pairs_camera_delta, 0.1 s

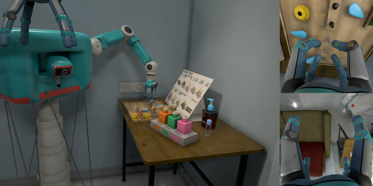R -193 -105 396, -3 97 26, 54 -20 82, 126, tips 0 -73 123, 72 0 123, 0 72 123, -72 0 123. L 74 24 1415, -3 97 26, -36 23 -90, 36, tips 0 25 123, 25 0 123, 0 -25 123, -25 0 123. Base. Camera 1222, 3 -97 -26

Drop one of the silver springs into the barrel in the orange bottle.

R: position x=+0 y=+0 z=+0 | L: position x=-3 y=+8 z=+8 rotation rx=+0.0 ry=+0.5 rz=+0.2 grip=+1 thumb thumb_x=+0 thumb_y=+0 thumb_z=+0 index index_x=+0 index_y=+0 index_z=+0 middle middle_x=+0 middle_y=+0 middle_z=+0 ring ring_x=-1 ring_y=+0 ring_z=+0 | base forward=+0 left=+0 turn_left=+0.0
